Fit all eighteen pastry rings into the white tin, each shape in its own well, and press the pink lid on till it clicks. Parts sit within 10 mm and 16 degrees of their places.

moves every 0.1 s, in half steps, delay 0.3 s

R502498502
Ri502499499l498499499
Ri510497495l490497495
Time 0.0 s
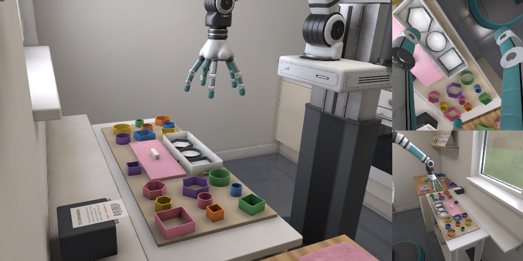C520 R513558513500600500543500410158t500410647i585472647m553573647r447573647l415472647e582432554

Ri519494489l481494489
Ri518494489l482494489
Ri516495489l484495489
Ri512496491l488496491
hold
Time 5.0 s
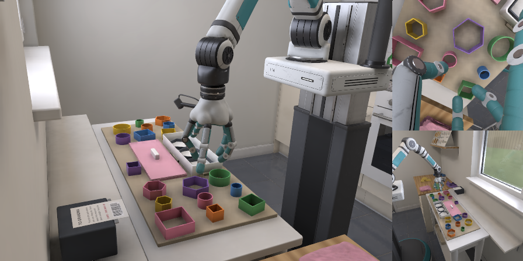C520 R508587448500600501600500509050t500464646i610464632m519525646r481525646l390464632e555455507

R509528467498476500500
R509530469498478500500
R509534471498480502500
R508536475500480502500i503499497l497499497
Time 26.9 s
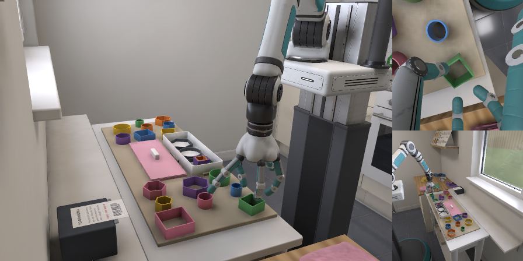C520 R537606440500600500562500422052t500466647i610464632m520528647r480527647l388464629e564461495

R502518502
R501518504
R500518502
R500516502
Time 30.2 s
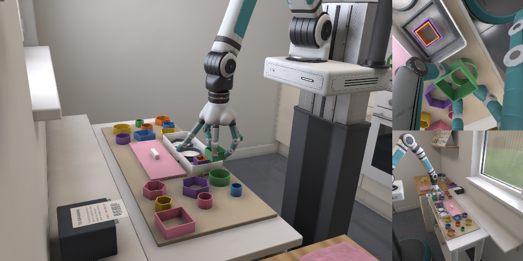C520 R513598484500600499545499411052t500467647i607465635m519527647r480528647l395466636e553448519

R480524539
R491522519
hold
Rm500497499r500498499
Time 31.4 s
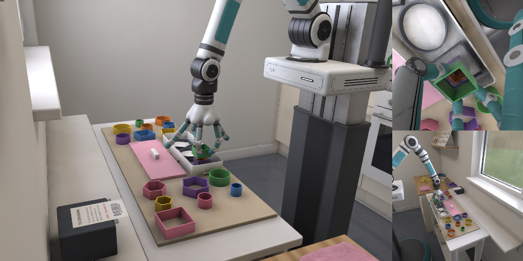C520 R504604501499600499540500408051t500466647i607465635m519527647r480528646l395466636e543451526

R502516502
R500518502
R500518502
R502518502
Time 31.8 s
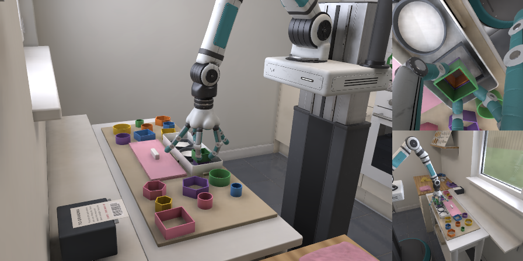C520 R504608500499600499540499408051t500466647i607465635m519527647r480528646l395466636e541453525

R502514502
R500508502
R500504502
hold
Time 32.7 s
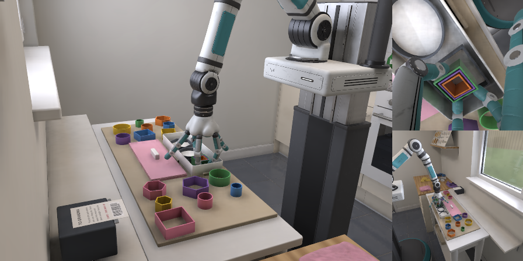C520 R504614500499600499540499408051t500466647i607465635m519527647r480528646l395466636e538457523

Rt500500499i501500499m501501500r499501500l501500501
Rt500499500m501501500r499501500l503501502
Ri501500500m501501500r499501500
Rt500497500m502503500r498503500l502501502
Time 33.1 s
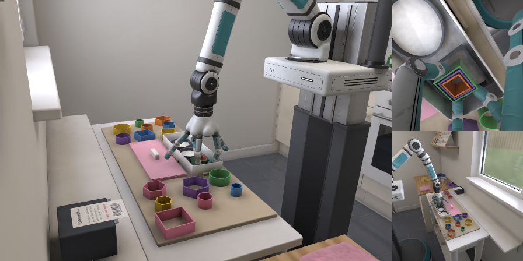C520 R504614500499600499540499408053t500466647i606466635m519528647r480528646l395466636e538457523

Rt500497500i501499499m503503500r498502500l498499499
Ri503499497m502502500r499501500l493498495
Ri505498496l493498494
R502494502
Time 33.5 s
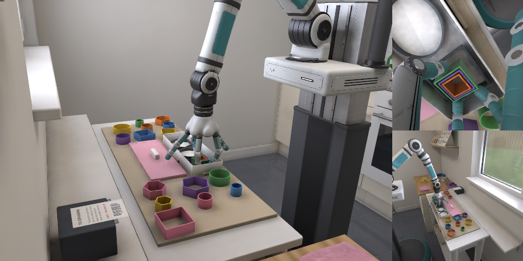C520 R504614500499600499540499408058t500463647i607465635m521530647r478530646l397466637e538457523

R502474502m501502500l497499497
R499452508500504500500m500501500l497499497
R485444532500520500500i502500498l496499496
R470450560500540500500l496499497
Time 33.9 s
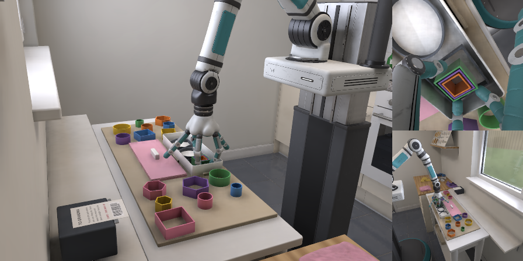C520 R504613500499600499540499408060t500462647i610464632m522531647r478531646l392465633e538457523

R462468577498554500500
R461486581498560500500i501499499l496499496
R461498579500562498500l497499497
R462498575502562498500l498499498
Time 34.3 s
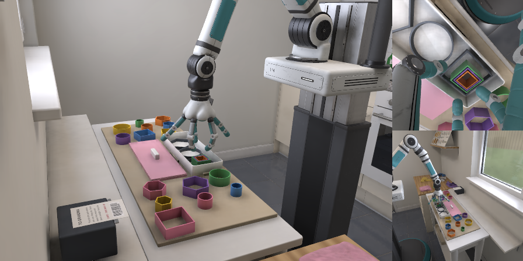C520 R499602509499600499520499402061t500462647i612464630m523532647r478531646l391465632e542450530

R465498571502562500500
R467500570500562500500
R467500570500560500500
R465498569500560500500
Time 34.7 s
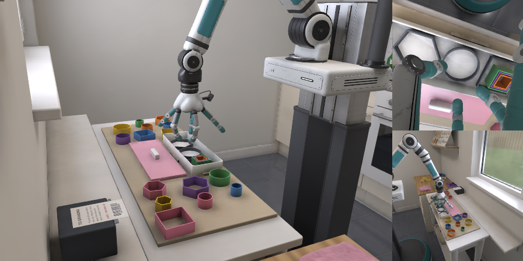C520 R491601525499600499474499403061t500462647i613463629m523532647r478531646l387464629e538449540

R465498569500562500500
R465498571502562498500
R464498577502562498500
R461500581500560500500
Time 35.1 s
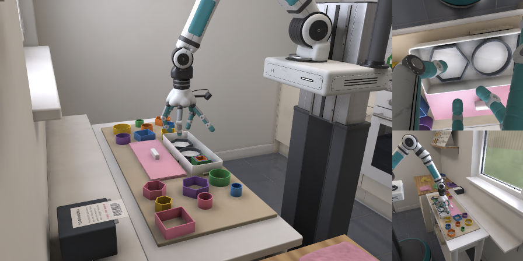C520 R484601540499600499433498425061t500462647i613463629m523532647r478531646l387463629e535450548

R461502579500554500500
R464508573502546500500
R473514555502530500500
R485520534500514500500
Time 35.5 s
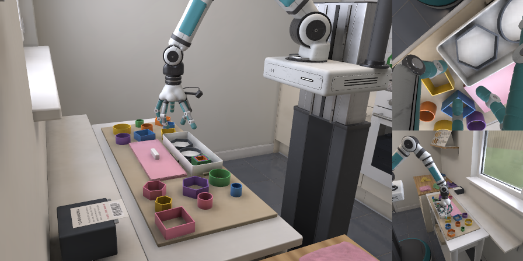C520 R475602557500600499407499463061t500462647i613463629m523532647r478531646l387463629e532453557

R494512515
hold
R502498500502500500500
hold
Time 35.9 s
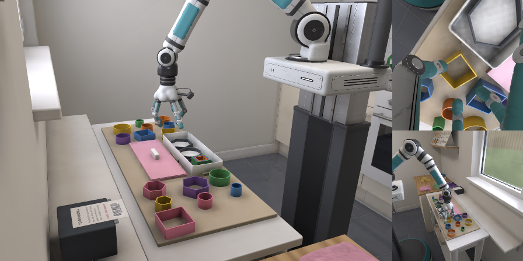C520 R470605567500600499402500482061t500462647i613463629m523532647r478531646l387463629e527458564

hold
hold
hold
R502498498
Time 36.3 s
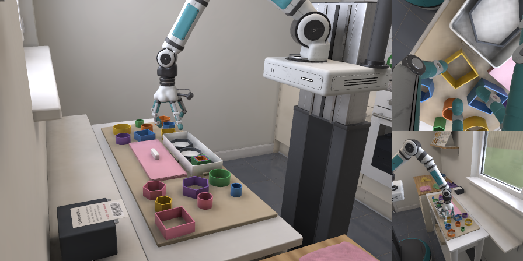C520 R470605568500600500402500482061t500462647i613463629m523532647r478531646l387463629e527458564

R505498497
hold
R502498500
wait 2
R500508500t500497500m502502500r498503500
R500516498t500493500m504505500r496505500
R500518498
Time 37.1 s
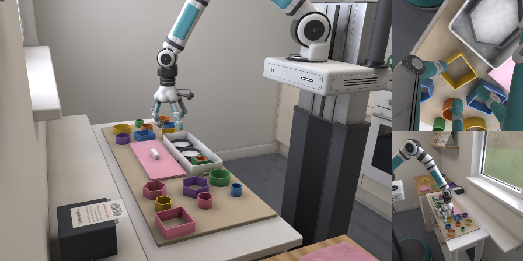C520 R470605567500600500402500482061t500462647i613463629m523532647r478531646l387463629e527458564

R500518498
R500518500
R500518500
R502518500
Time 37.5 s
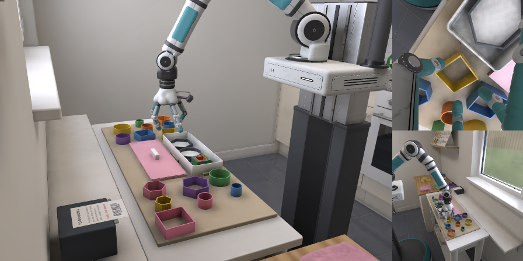C520 R470608567500600500402500482071t500456647i613463629m525535647r475535646l387463629e525460564

R502518500
R502510500
hold
hold
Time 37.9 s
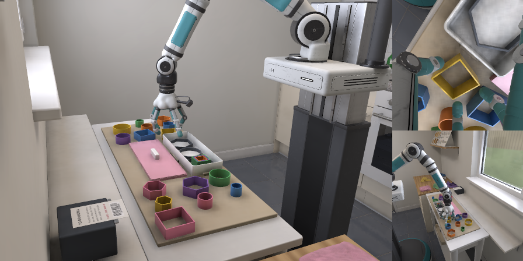C520 R470613567500600500402500482074t500455647i613463629m526537647r474536647l387463629e523463564

Rt500502500m499498500r501499500
Rt500506500m497495500r503496500
hold
Rt500506500m496495500r503496500
Rt500506500m496495500r503496500
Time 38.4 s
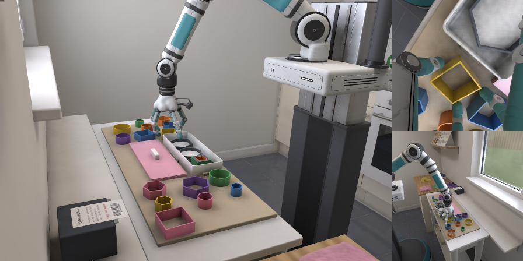C520 R470614567500600500402500482074t500455647i613463629m526537647r474536647l387463629e523464564

Rt500503500m496495500r503496500
Rt500502499m499498499r501499500
Rt500503498i498501502m499498498l503501502
R502494500i496502503l503501503
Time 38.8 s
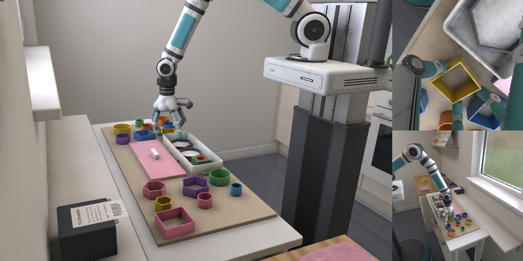C520 R470614567500600500402500482062t500461647i613463629m523532647r477532647l387463629e523464564

R502472500t500503499i496502504r500499499l504501504
R502446498500498500500i497501503r500498499
R511428483500484500500i498501502l501500501
R522424465500466500500i499500501m500497500
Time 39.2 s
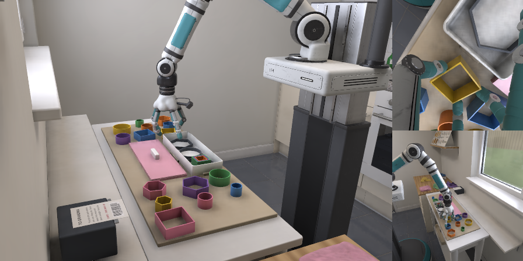C520 R470613567500600500402500482060t500462646i610464632m522531646r478532647l389464631e523464564

R533448442500450500500
R542478424500440500500
R543494418500436500500i501500499
R542498424500436500500
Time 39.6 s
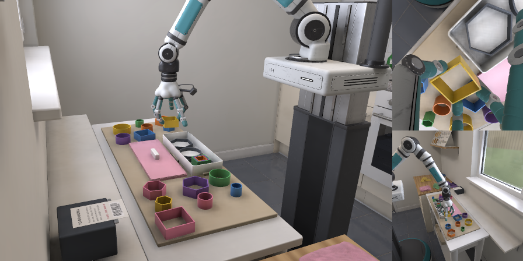C520 R473599561500600500406500465060t500462647i608465634m522531647r477531646l391464633e530454561

R540498427498436500500
R541498430498434498500
R539498431500434500500
R539498431500436500500
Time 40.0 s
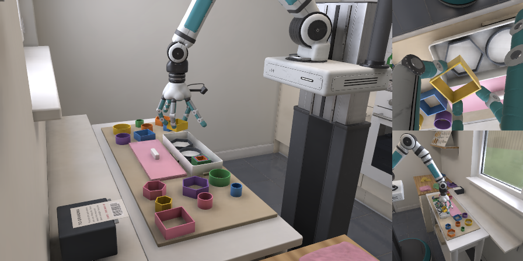C520 R480598546499600501429500430060t500462647i608465634m522531647r477531646l391464633e536449552

R539498429498436500500
R540500427498436500500
R542498424500436500500
R545498420500436500500
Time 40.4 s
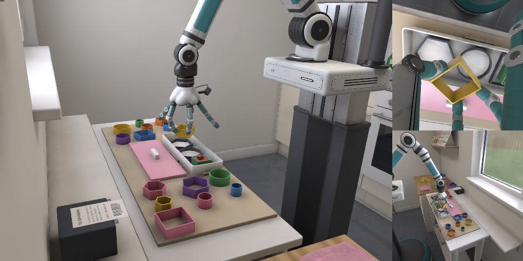C520 R490598528500600501477500403060t500462647i607466635m522531647r477531646l391464633e539447544

R545504418498442500500
R542510426498454498500
R530520448498474498500
R516526472498490500500
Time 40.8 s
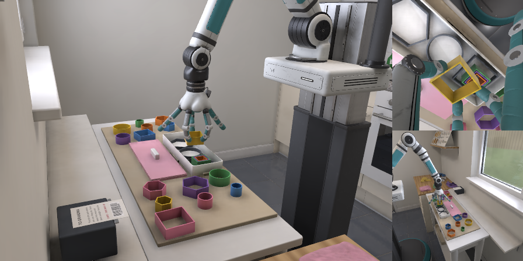C520 R497598513499600501519501402060t500462647i607466635m522531647r477531646l391464633e544447535

R505518491
hold
hold
hold
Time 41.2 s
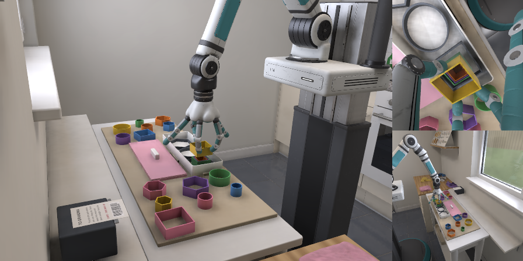C520 R504602501500600500541500409060t500462647i607466635m522531647r477531646l391464633e544449527

hold
hold
R499498504
hold
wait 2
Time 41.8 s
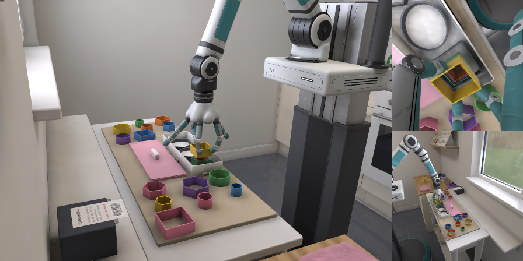C520 R504603500500600500541500409060t500462647i607466635m522531647r477531646l391464633e544450526

R502504500
R502510498502500502500
R502514500
R502514502
R501514504
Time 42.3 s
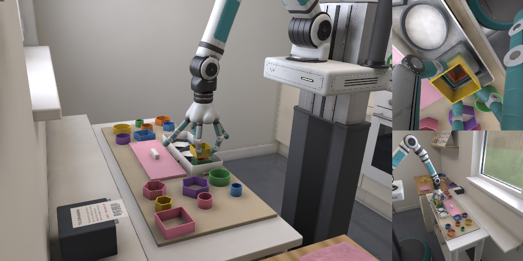C520 R504604500500600500541500409060t500462647i607466635m522531647r477531646l391464633e544450526

R500514502
R500516502
R502518502
R502516502
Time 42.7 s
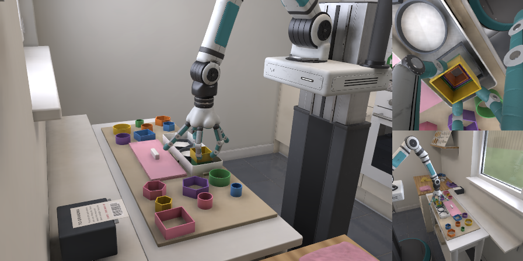C520 R504607500499600501541501409060t500462647i607466635m522531647r477531646l391464633e542452525

R502514502
R502512502
R500508502
R500504502
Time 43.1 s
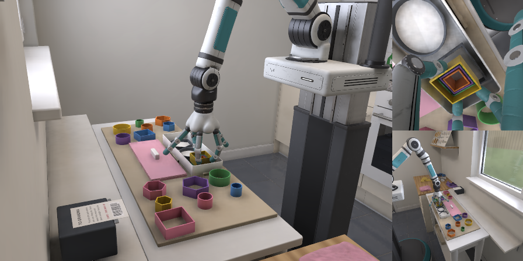C520 R504610500499600501541501409060t500462647i607466635m522531647r477531646l391464633e540455523

hold
hold
hold
Rt500501500i501499499m500499500r500499500
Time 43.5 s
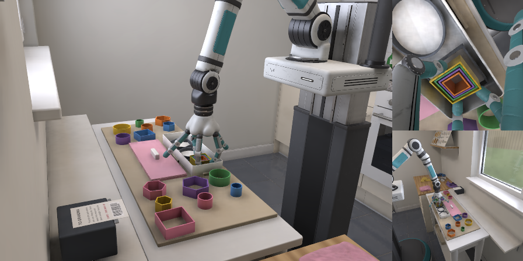C520 R504613500499600501541501409060t500462647i607466635m522531647r477531646l391464633e539457522

Rt500501500i501500500m500499500r500499500
Rt500499500m500501500r500501500
Rm501501500r499501500
Rt500499500i499500501m501501500r499501500
Rt500499500i500499500m501501500r499502500
Rt500497500i500500501m502503500r498503500
Ri501500499r499502500l499500499
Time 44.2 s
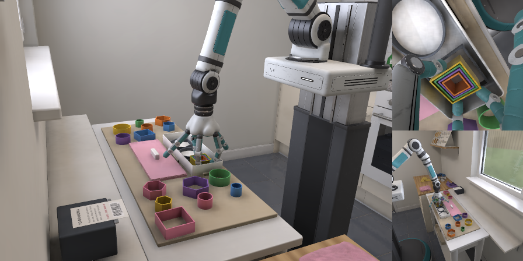C520 R504613500499600501541501409062t500460647i607466635m523532647r477532646l391464633e539457522

Ri504499497r499501500l498499498
hold
R500484502m501501500
R499460504
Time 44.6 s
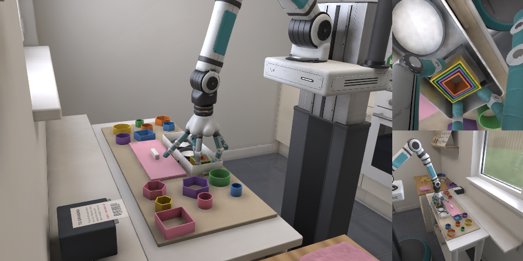C520 R504613500499600501541501409067t500458647i606466635m524533647r476534647l391464632e539457522

R485446520i502499498l498500498
R462450547500498500500i503499497l497500498
R441466566498494500500l497499497
R430484574500492498500i504499496l497499497
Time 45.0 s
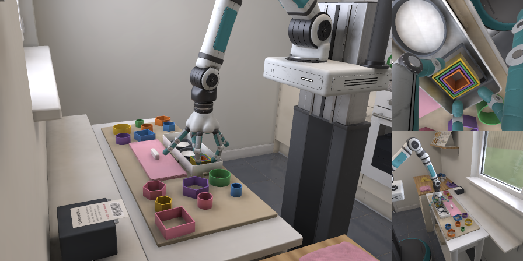C520 R504611500499600501541501409069t500457647i609465633m525535647r475534647l390464632e541454524

R427494578500492498500
R429498578500492500500
R429498578500492502500i502499498
R427498578502492502500
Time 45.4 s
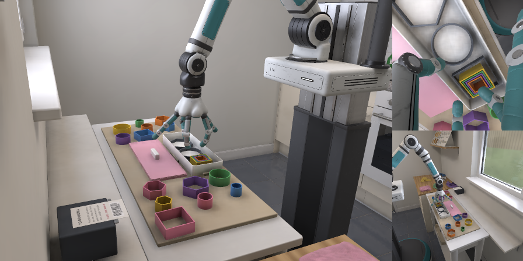C520 R492602513500600500544500410069t500457647i609465632m525535647r475534647l388464630e539451534

R429500578502492500500
R429500578500492500500i504499496
R429498578500492500500
R429498578502494500500
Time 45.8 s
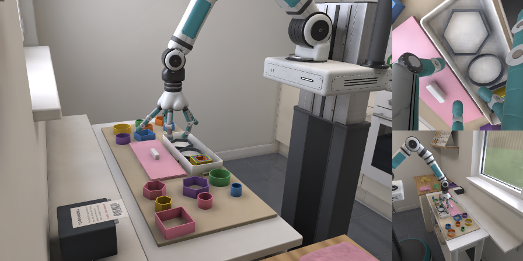C520 R477601529500600500550500413069t500457647i609465632m525535647r475534647l387463629e532454544

R432500574502494502500
R434504571500494502500
R446508558
R466516539
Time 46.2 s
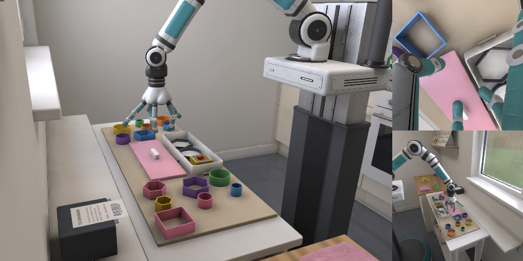C520 R463602544501600500554499416069t500457647i610465632m525535647r475534647l387463629e526460553

R483516520
R495508507
hold
R504498501500498500500
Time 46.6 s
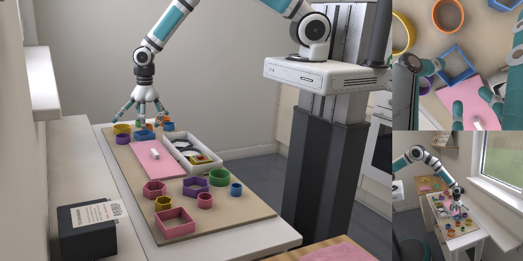C520 R449604559500600499557499418069t500457647i610465632m525535647r475534647l387463629e520468559

hold
R502498500
R500500498t500497500m502502500r498503500
R500508498t500494500m504505500r496505500
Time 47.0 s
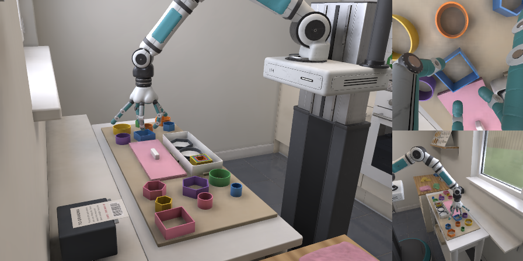C520 R449605560500600500557500418069t500457647i610465632m525535647r475534647l387463629e519469560

R500514498t500494500r496505500
R500514498502500500500
R500512498
R502514498
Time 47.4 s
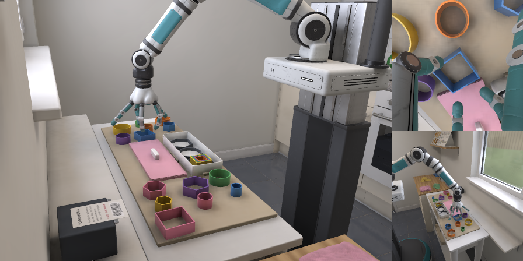C520 R448606560500600500557499418075t500454647i610465632m527537647r474537647l387463629e519470560

R502514500
R502514500
R502514500
R504514501
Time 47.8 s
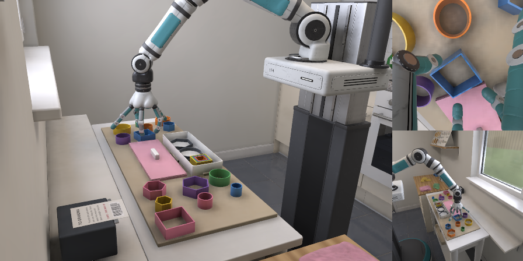C520 R448610559500600500557500418082t500451647i610465632m529540647r471540647l387463629e518472559

R502510500
hold
hold
hold
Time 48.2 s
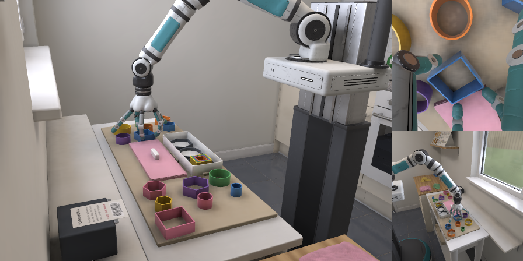C520 R448613559500600500557500418082t500451647i610465632m529540647r471540647l387463629e517474559

hold
R502498500
R504498499
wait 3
Rt500504500i503499497m497497500r502497500
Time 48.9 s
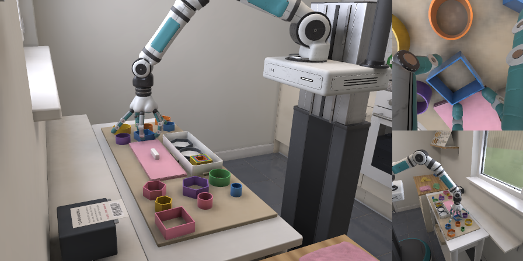C520 R449614559500600500557500418082t500451647i610465632m529540647r471540647l387463629e516475559

Rt500506500m497496500r503496500
Rt500506500m497495500r503496500
Rt500506500m497495500r503496500
Rt500506500m496495500r503496500
Rt500501500m499499500r503496500
Rt500503499i502499498m498498499r501499500l501500501
